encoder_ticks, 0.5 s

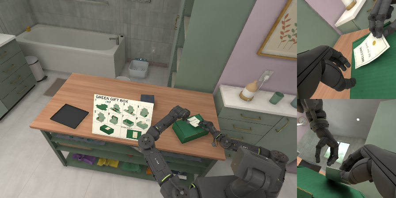R joints 65 57 -84 120 -44 -31 128, 558 -81 129, 63 61 -49, 53 13 84, 0, tips 12 33 104, 19 44 105, 5 46 105, -9 36 47, -18 35 43. L joints 86 29 -77 84 80 -55 8, 619 14 129, 10 -12 -99, -66 73 -16, 26, tips 13 -21 104, 18 -59 105, 3 -59 105, -11 -60 102, -23 -61 92. Torso joints 610. Base. Camera -125 431 1074, 71 -12 -70, -9 -99 8
2791,2700,1093,3409,1553,1694,3509,0,12,33,104,19,44,105,5,46,105,-9,36,47,-18,35,43,3030,2373,1170,3004,2954,1426,2140,26,13,-21,104,18,-59,105,3,-59,105,-11,-60,102,-23,-61,92,610,0,0,2048

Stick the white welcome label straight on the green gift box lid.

2749,2698,1103,3404,1502,1691,3531,20,13,21,104,19,53,105,5,54,105,-9,34,54,-18,34,47,3030,2373,1170,3003,2954,1426,2140,26,13,-20,104,18,-59,105,3,-58,105,-11,-59,102,-23,-61,92,610,0,0,2048
